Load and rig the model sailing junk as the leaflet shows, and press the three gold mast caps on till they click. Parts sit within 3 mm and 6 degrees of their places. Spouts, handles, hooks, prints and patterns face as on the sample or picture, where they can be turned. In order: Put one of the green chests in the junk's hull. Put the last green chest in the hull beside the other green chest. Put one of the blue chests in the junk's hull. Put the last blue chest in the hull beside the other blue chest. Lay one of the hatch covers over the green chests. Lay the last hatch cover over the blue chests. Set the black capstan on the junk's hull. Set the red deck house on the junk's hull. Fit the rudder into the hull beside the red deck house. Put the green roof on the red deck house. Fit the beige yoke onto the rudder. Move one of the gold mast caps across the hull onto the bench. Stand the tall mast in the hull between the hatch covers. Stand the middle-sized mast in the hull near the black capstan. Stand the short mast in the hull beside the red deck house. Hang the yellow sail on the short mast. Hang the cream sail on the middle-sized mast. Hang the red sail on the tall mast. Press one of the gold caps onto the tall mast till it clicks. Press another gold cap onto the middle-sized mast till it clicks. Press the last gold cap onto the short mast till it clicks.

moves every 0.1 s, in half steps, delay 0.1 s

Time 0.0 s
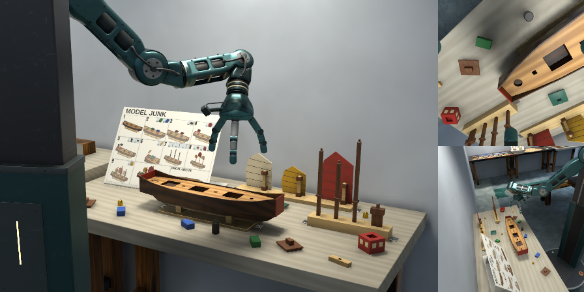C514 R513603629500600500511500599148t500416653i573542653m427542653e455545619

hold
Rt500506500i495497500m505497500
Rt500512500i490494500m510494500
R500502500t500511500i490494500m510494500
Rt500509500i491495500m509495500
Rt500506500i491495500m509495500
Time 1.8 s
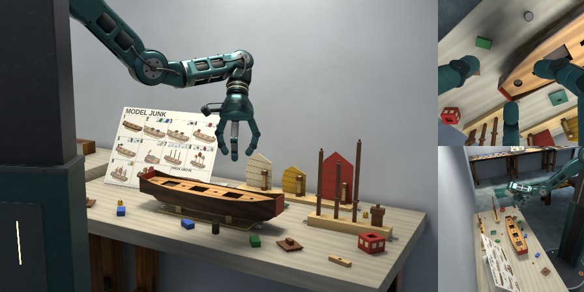C514 R513603629500600500511500599060t500457653i531518653m469518653e455545619

Rt500504499i492495498m508495498
Rt500510496i484491494m516491494
Rt500504499i497498499m503498499
Rt500501501i505503502m495503502
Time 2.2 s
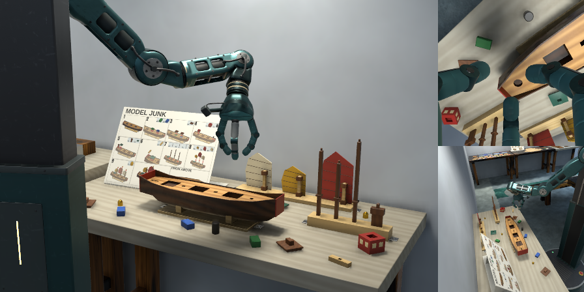C514 R513603629500600500511500599035t500469651i520511650m480511650e455545619

Ri509505503m491505503
hold
hold
hold
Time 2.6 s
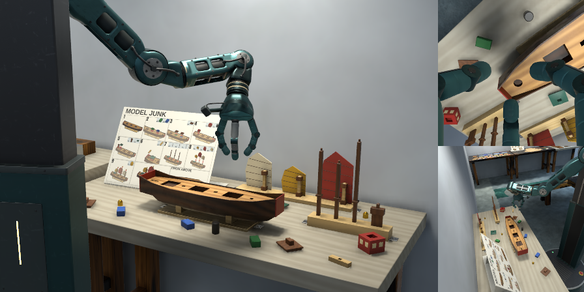C514 R513603629500600500511500599047t500467653i527516652m473516652e455545619

B498500497
B492500489
B484500477
R500498494 B476501465
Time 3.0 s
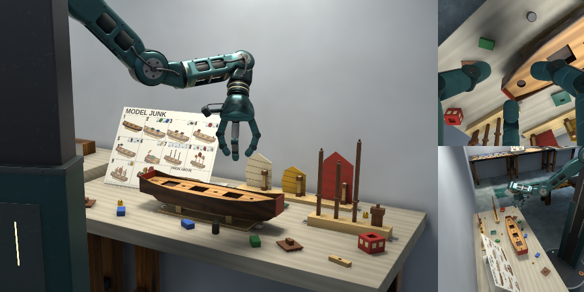C514 R514604626500600500513500599048t500467653i528516652m472516652e455545617

B469501453
B462502444
R500498494 B456503437
B452503430
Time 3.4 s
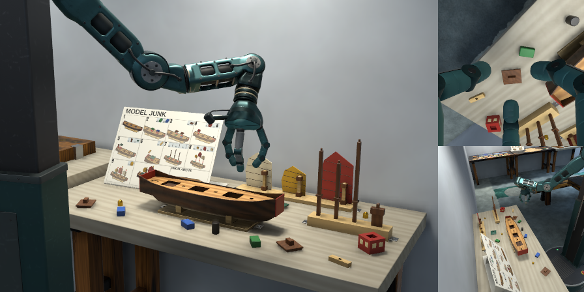C514 R518603595500600500527500596048t500467653i528516652m472516652e458545598

B449504426
B446504422
R497500498 B444504419
B444504420
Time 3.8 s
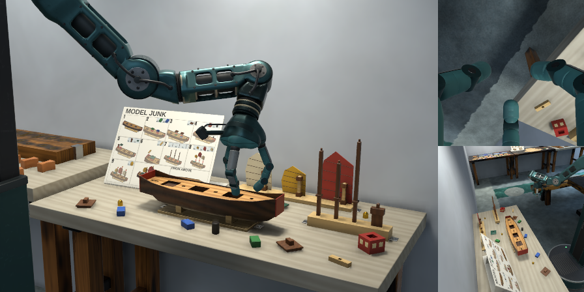C514 R514603547500600500547500588048t500467653i528516652m472516652e457545564

B444504419
B447504423
B450504428
B455503435
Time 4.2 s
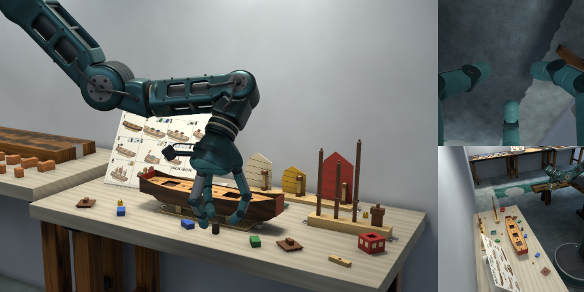C514 R499603499500600500566500575048t500467653i528516652m472516652e448545529

B460503444
B467502453
R504500504 B473502462
R504500506 B481501474
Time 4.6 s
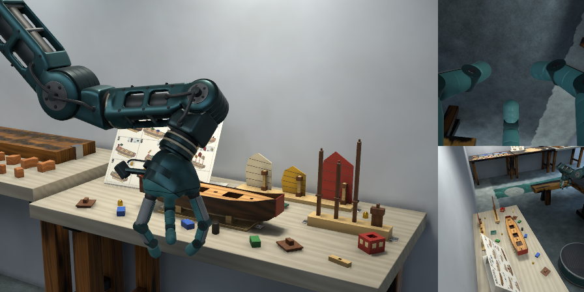C514 R483603468500600500577500563048t500467653i528516652m472516652e436545504

B489501484
R504500506 B498501495
B507501498
B517501498
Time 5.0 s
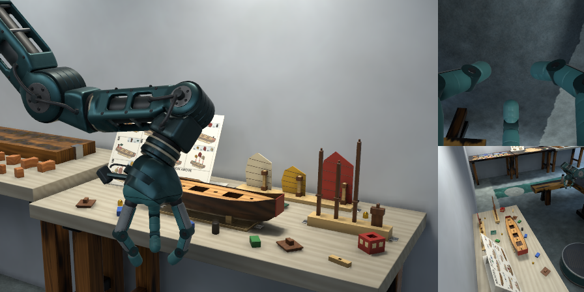C514 R478603462500600500580500561048t500467653i528516652m472516652e431545498

B526501496
B536500494
B544500493
B552500494
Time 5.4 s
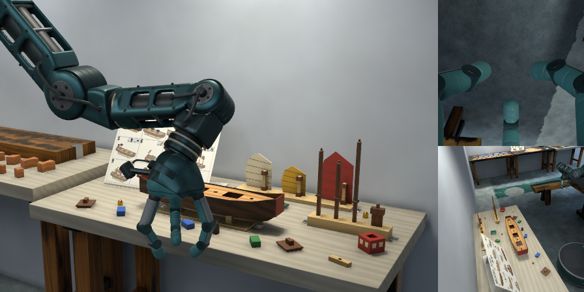C514 R488603470500600500580500561048t500467653i528516652m472516652e439545504

B559500496
B565500495
B568499495
B571499495
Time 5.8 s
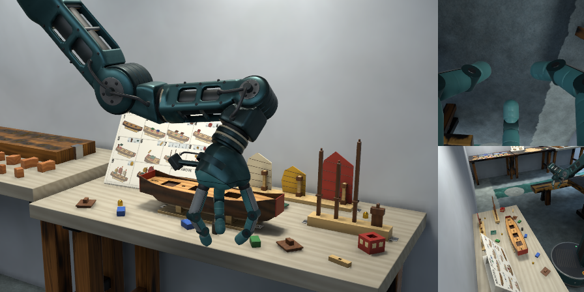C514 R508603485500600500580500560048t500467653i528516652m472516652e458545518

B572499497
B573499498
B571499498
B568499499
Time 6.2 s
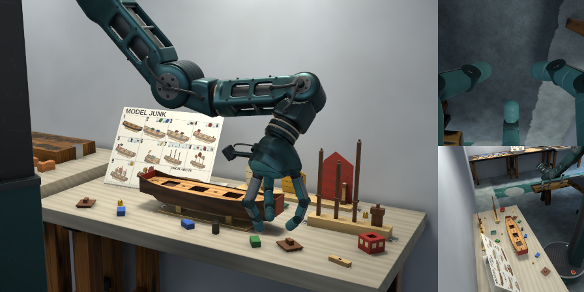C514 R532603501500600500580500559048t500467653i528516652m472516652e482545535

B563500500
B558500500
B551500500
B543500499
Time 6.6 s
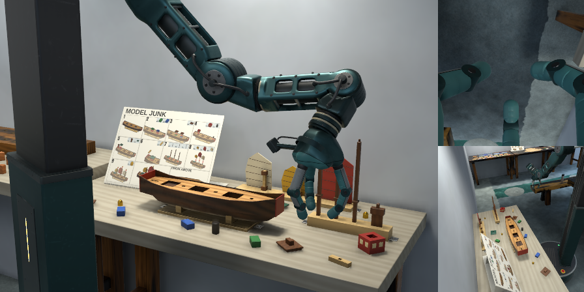C514 R553603517500600500580500559048t500467653i528516652m472516652e503545551

B534500499
B526500499
B516500500
hold
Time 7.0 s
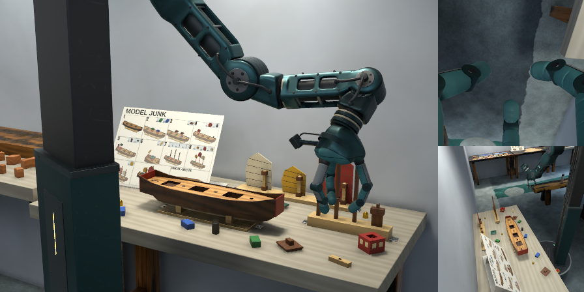C514 R563603525500600500581500559048t500467653i528516652m472516652e516545560

hold
hold
hold
hold
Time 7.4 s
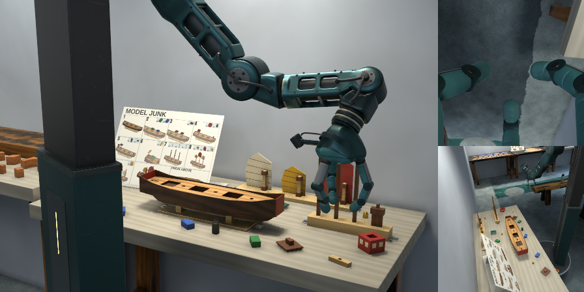C514 R563603524500600500581500559048t500467653i528516652m472516652e517545561

hold
hold
hold
hold
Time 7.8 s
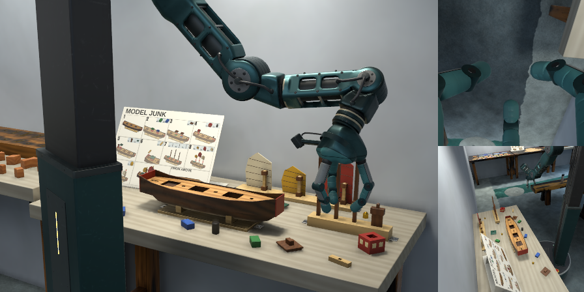C514 R564603525500600500581500559048t500467653i528516652m472516652e517545561

hold
E509500
E532500
E566500
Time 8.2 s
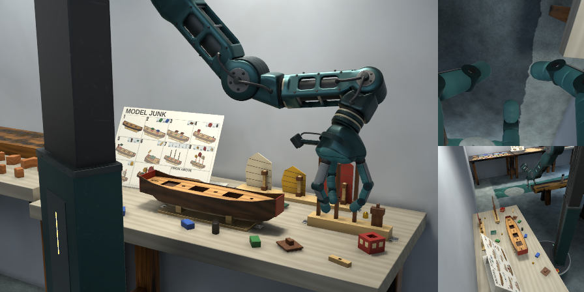C514 R563603525500600500581500559048t500467653i528516652m472516652e517545561

E600500
E627500
E640500
E639500
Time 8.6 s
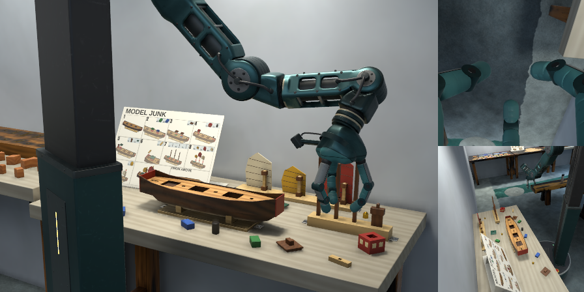C514 R564603525500600500581500559048t500467653i528516652m472516652e517545561

E623500
E593500
E556500
hold
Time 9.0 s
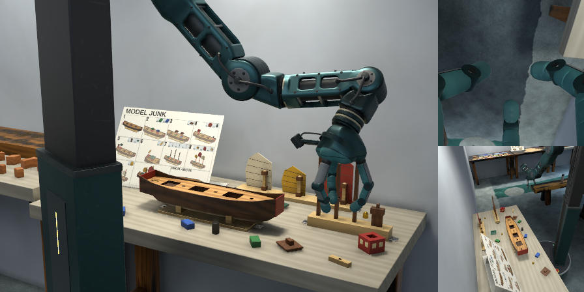C514 R564603525500600500581500559048t500467653i528516652m472516652e517545561

hold
hold
hold
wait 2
R504508517500496500500
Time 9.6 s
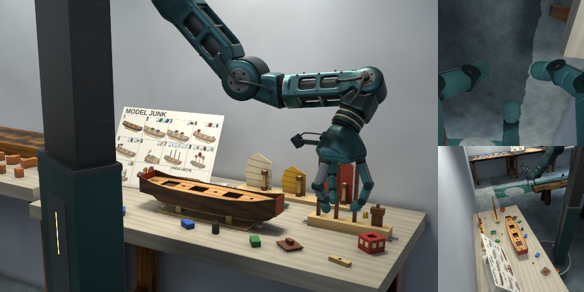C514 R564603525500600500581500559048t500467653i528516652m472516652e517545561

R507518536500490500500
R509532561500484500500
R508540578498478501500
R507546591498474501500
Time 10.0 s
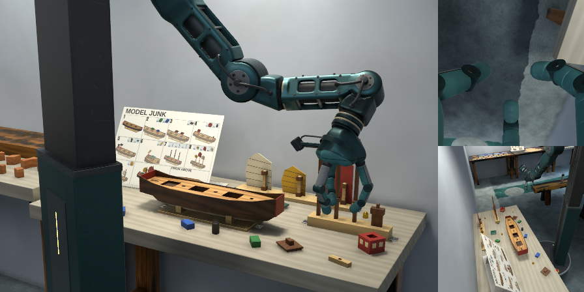C514 R565607531500600500577500564048t500467653i528516652m472516652e516547565

R502548594500474500500
R495548596500472500500
R490548595500472500500
R484548594499472498500
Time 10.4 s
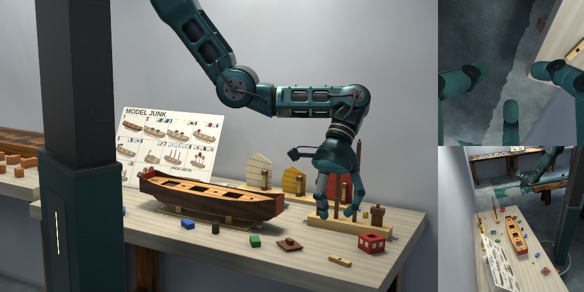C514 R565617551499600499563501578048t500467653i528516652m472516652e512552575

R479548592502472499500
R473548591502472499500
R468546590500472500500
R460546588500470500500
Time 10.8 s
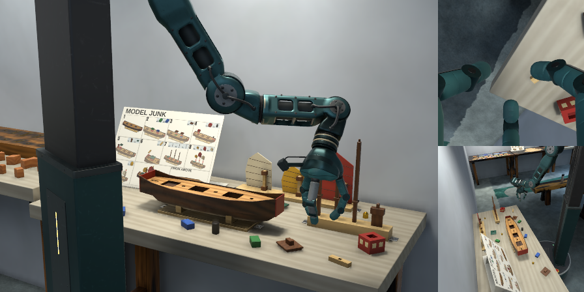C514 R561627570500600499546501589048t500467653i528516652m472516652e505557584

R455546584502468499500
R448546581503468501500
R443546578503470501500
R435546573503468501500
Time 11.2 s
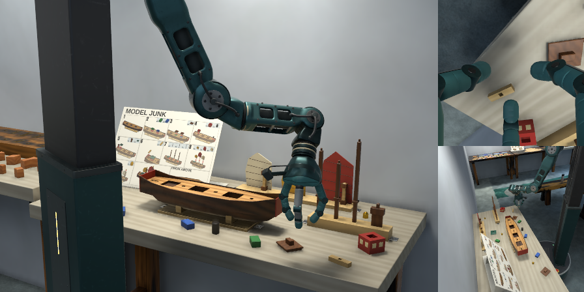C514 R552636588500600499525501597048t500467653i528516652m472516652e495561591

R432544568502468499500
R429542560502468499500
R432538549503470501500
R445528533501476502500
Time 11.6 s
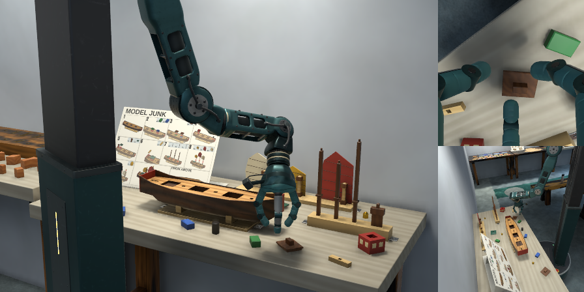C514 R538646602501600499502501600048t500467653i528516652m472516652e483564593

R462518522501484502500
R482510512
hold
hold
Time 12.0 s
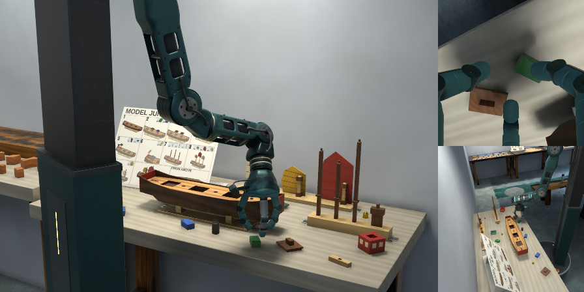C514 R529650608500600500490500599048t500467653i528516652m472516652e477565592

hold
R495510510500498500500
R489522519500496500500
R489536519502496499500
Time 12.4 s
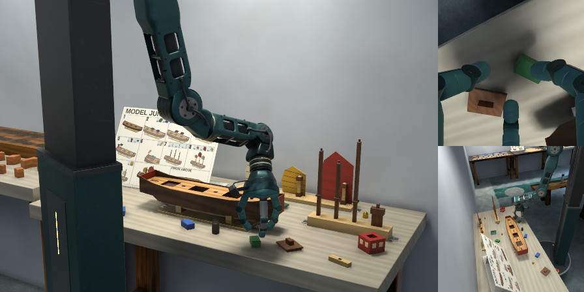C514 R529651608500600500490500599048t500467653i528516652m472516652e478565593

R493544514502496499500
R498538508
R499526503
R500514500
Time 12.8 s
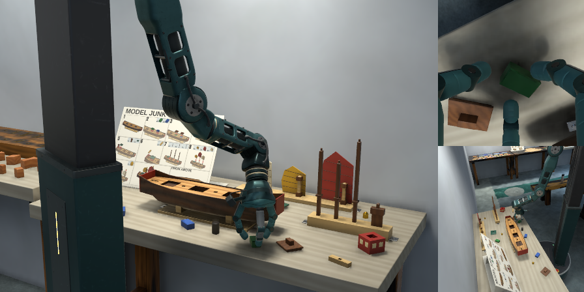C514 R527659612500600500487500599048t500467653i528516652m472516652e481564596

hold
hold
Rt500503500i498499500m502499500
Rt500509500i493496500m507496500
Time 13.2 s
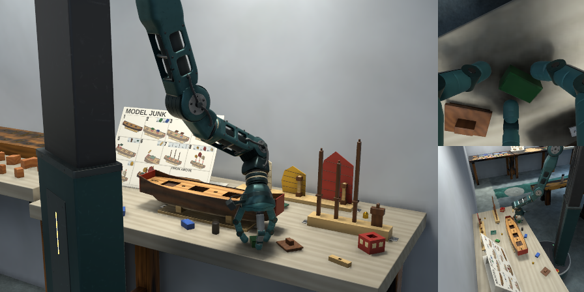C514 R527661612500600501487500599048t500467653i528516652m472516652e482564597

Rt500502499i498499499m502499499
Rt500505498i493496498m507496498
Rt500504500i497498500m503498500
Rt500503501
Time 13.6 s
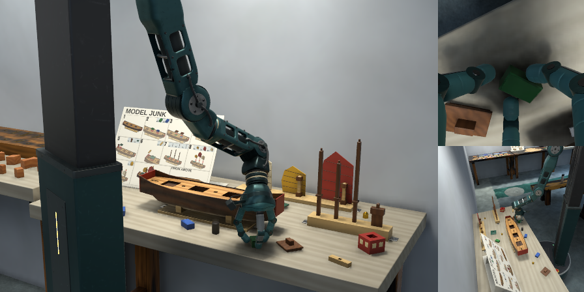C514 R527661612500600501487500599036t500473651i522513651m478513651e482564597

Rt500503501i498499501m502499501
Rt500501500i498499500m502499500
Rt500505498i494497498m506497498
Rt500501500i499499500m501499500
Rt500503499i495497498m505497498
Rt500502499
Rt500503499i494497498m505497498
Rm505497498
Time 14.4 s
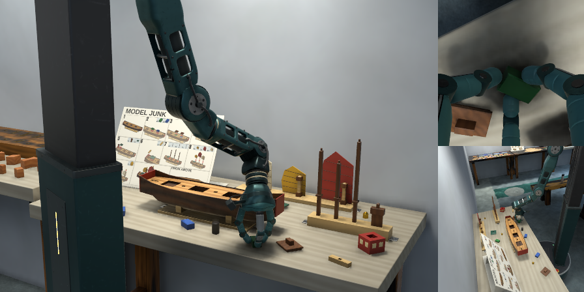C514 R527661612500600500487500599026t500481651i519511652m481511652e482564597

hold
hold
R500484500500494500500
R499470503500488500500
R498458504500476500500
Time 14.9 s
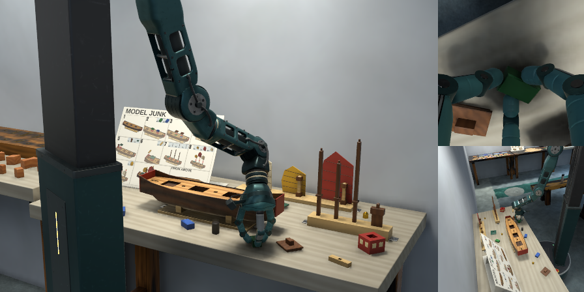C514 R527660612500600500485500599025t500481651i519511652m481511652e481564596

R494452506500466500500
R490450511500462500500
R489452517500462500500
R487458520500462500500
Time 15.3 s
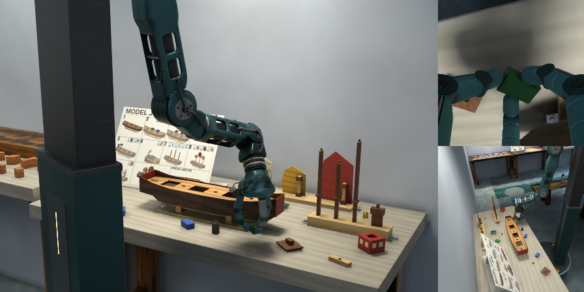C514 R526650613500600501465499594025t500481651i519511652m481511652e473566591

R485464524500462500500
R482468528500460500500
R481470529500460500500
R479476530500462500500
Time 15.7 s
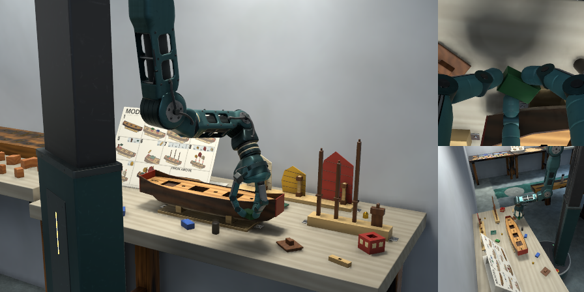C514 R523642618500600500440500580025t500481651i519511652m481511652e467567587

R480480532500462500500
R479484533500460500500
R479486533500460500500
R480488535503460501500
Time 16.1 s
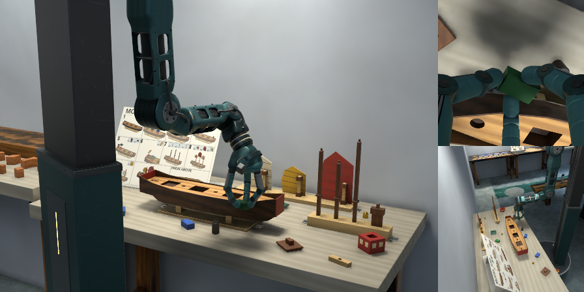C514 R519637625500600500420500560025t500481651i519511652m481511652e465567584

R479490533503462501500
R477492534500462500500
R478494536500462500500
R478494536500460500500
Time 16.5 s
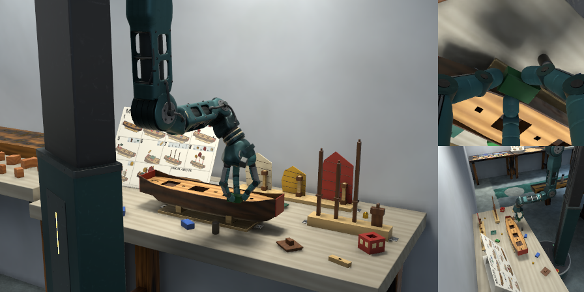C514 R514635632500600500406500535025t500481651i519511652m481511652e463567582

R477496534501460502500
R477496534501462502500
R477498534500462500500
R478498536502460499500
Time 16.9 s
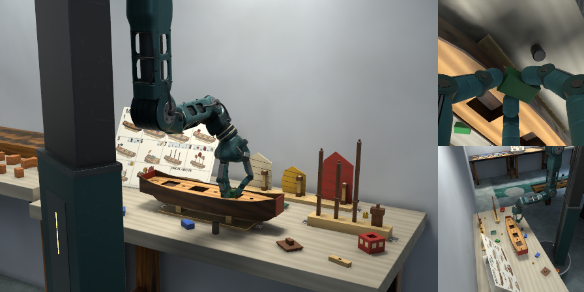C514 R510634639500600500400500508025t500481651i519511652m481511652e463567582

R478498536502460499500
R477498534501462502500
R478498536501462502500
R478498536500462500500
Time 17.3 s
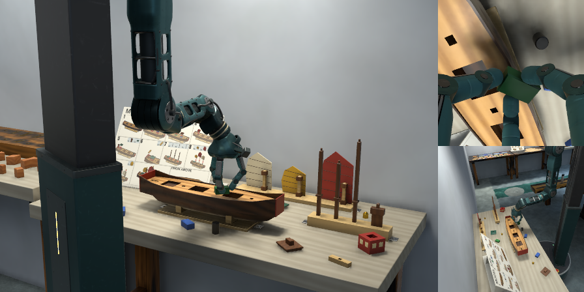C514 R505634646500600500402500479025t500481651i519511652m481511652e463567582

R476498537500460500500
R475498538500460500500
R475498538501460502500
R475500538501462502500
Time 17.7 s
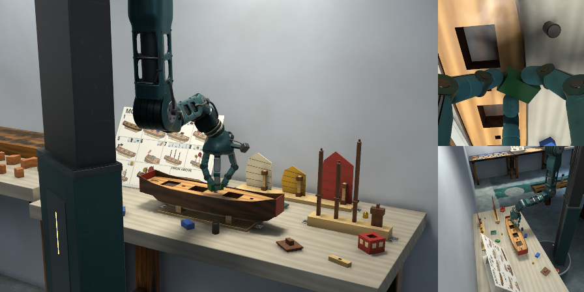C514 R500633654500600500412500452025t500481651i519511652m481511652e464567584

R476500540501462502500
R473500543502462499500
R472500545502462499500
R471502543500462500500
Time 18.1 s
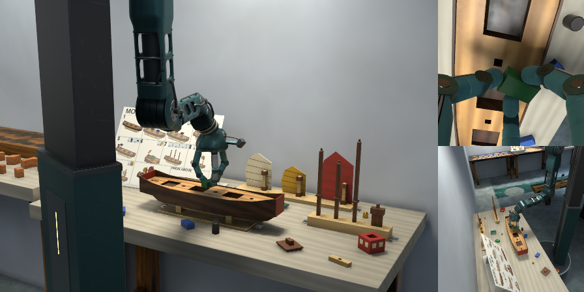C514 R494633663500600500429500430025t500481651i519511652m481511652e465567587

R472504542501464502500
R476510537501476502500
R482512528501486502500
R490510514
